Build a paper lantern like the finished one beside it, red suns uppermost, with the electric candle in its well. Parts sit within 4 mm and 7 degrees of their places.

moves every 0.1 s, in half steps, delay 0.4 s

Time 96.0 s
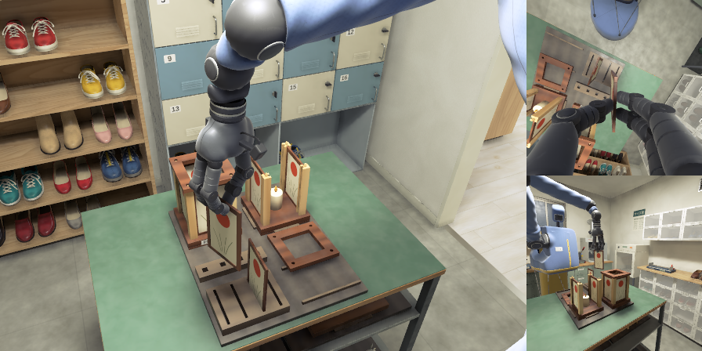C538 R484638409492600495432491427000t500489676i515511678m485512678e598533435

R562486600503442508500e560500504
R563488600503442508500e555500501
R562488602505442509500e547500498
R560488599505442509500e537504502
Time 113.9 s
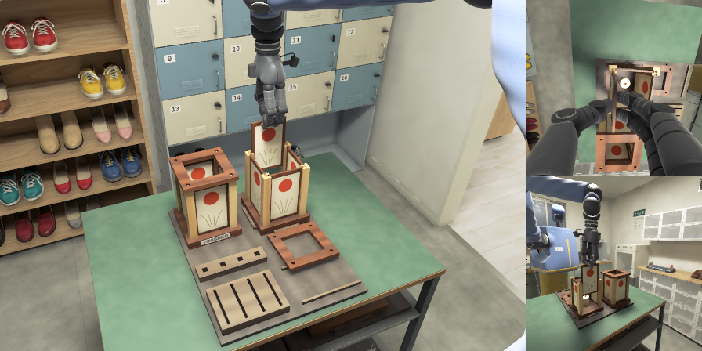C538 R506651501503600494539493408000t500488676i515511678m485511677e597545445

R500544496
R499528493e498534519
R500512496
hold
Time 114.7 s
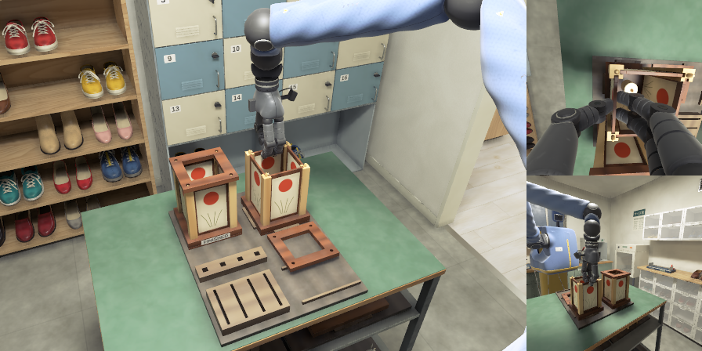C538 R506673501503600494539493408000t500489676i515511678m485511677e599557453

Rt500498500i500501500m500501500
Rt500497500i500503500m500503500
Rt500496500i500504500m500504500
Rt500496500i500504500m500504500
Ri500504500
R500492496t500498500
R500476496
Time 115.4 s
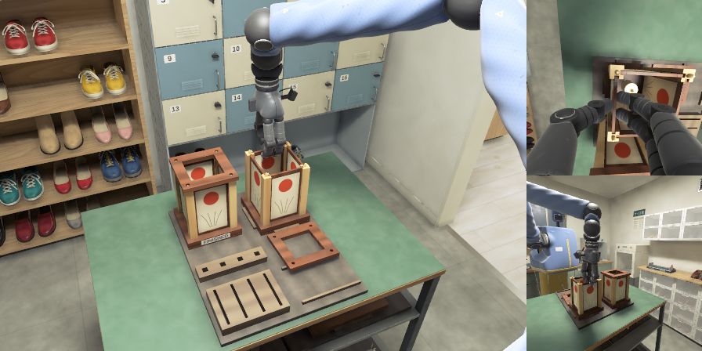C538 R506673501503600494539493408004t500486676i515513678m485513678e599557453

R500456496500498500500t500499500
R504436486499492502500m500501500
R510426474499486502500t500495500i500504500m500505500
R518432458499478502500t500487500i500512500m500513500
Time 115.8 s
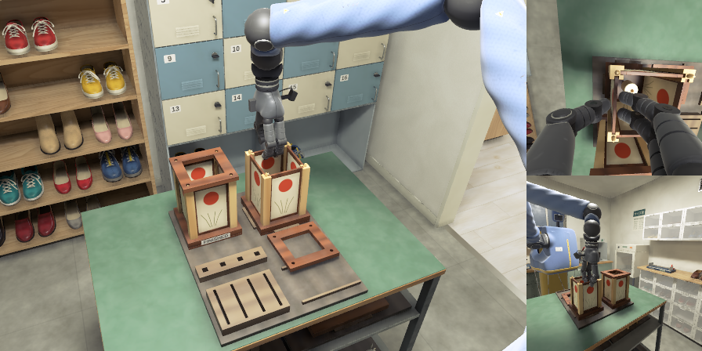C538 R506673501503600494539493408012t500482676i515517678m485517678e599557453

R526448439499468502500t500480500i500520500m500520500
R535466421499454502500t500475500i500523500m500524500e540460477
R542482407496444503500t500474500i500527500m500527500e546464477
R545500400496440503500t500473500i500528500m500528500e552476484
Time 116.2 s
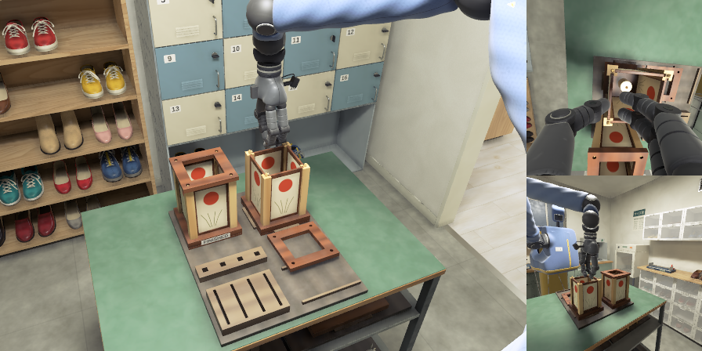C538 R507661499503600494544493410015t500481676i515518678m485518678e602550450

R545514400496440503500t500474500i500529500m500528500e556502504
R541528409495442502500t500474500i500528500m500526500e551524519
R536540419495444502500t500473499i500522500m500527500
R530554432494446504500t500483501i500518500m500521500
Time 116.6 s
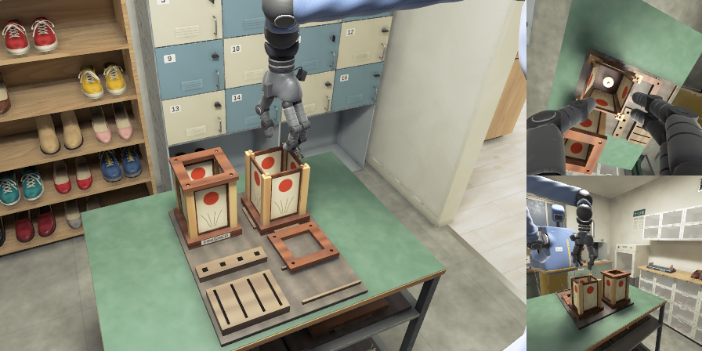C538 R515653483503600494570494429068t500454677i515543678m485544678e614541444

R524564440496448505500t500489500i500512499e521552536
R520578452496448503500t500496500e509562542
R513588467496446503500t500497499e493552534
R508600477496444505500e479546530
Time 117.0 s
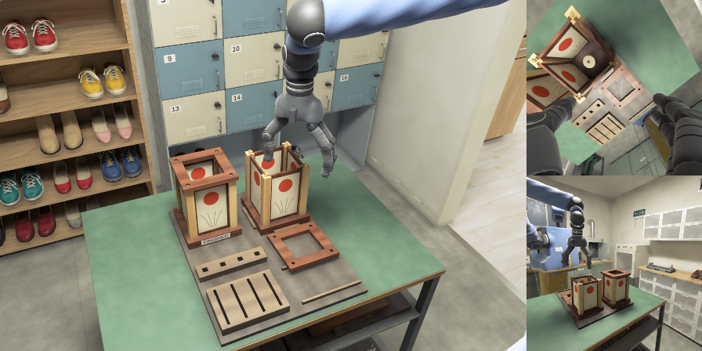C538 R524659464503600494594495466137t500420677i515578679m485579679e627542446

R504606486497444505500
R502604492498456504500
R500596496499472502500
R501574498499486502500e484560530
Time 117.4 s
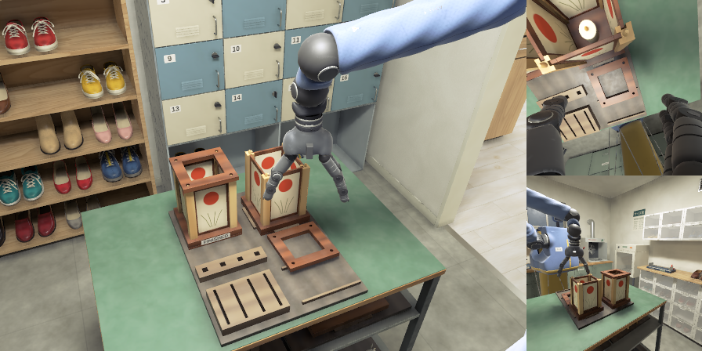C538 R528676455503600493600497506153t500409677i515590678m485591678e630551452

R501548498501494503500e500562529
R501522498e502542519
Re497516507
hold
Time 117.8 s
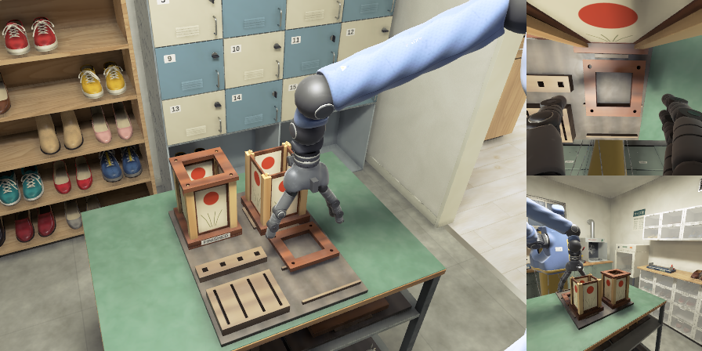C538 R529698453504600492593499538153t500408676i515590678m485591678e624561458

hold
R500514496e498536514
R500532496e502562525
R501536498e497552521
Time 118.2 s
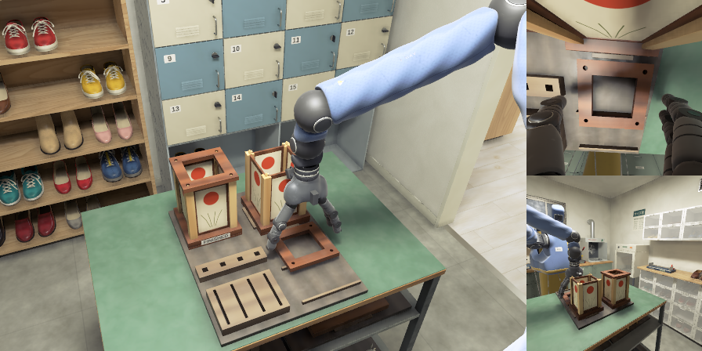C538 R529705453503600492591500541153t500408676i515590678m485591678e625569462

R501524498t500505500i500496500m500495500
R500514496i500495500
R500508496t500505500
R499504497t500504500i500496500m500497499
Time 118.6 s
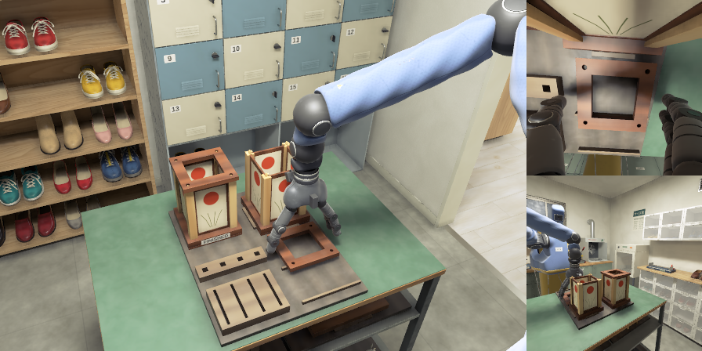C538 R529709453503600492591500540153t500408676i515590678m485591678e626575464

Rt500504500i500496500m500497500
Rt500503500i500496500m500496500
Rt500503500i500496500m500496500
Rt500503500i500496500
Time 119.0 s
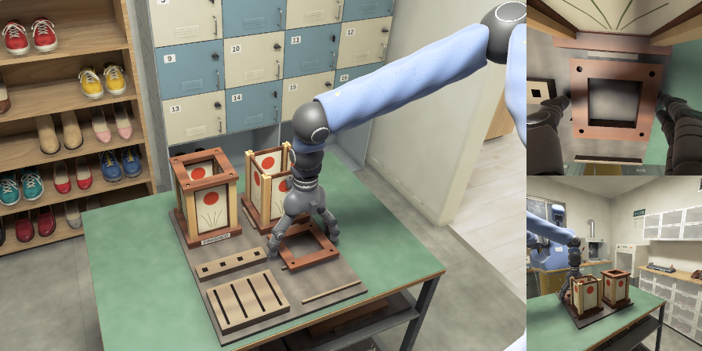C538 R529713453503600492591500540150t500413677i515585678m485586679e625579465

Rt500503500i500496500m500497500
Rt500498500i500501500m500496500
hold
Rt500503501i500498500m500501500
Rt500511502i500493501m500498501
Rt500517503i500489502m500493502
